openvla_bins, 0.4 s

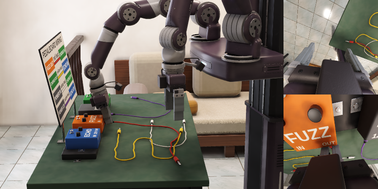R -138 107 1955, 28 92 27, 1 -28 96, 12. L 98 50 1422, 3 96 28, -20 -27 94, 94. Base. Camera 703, -3 -96 -28

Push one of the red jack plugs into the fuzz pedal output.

134 129 128 128 128 128 0 127 128 128 128 128 128 255 128 128 128
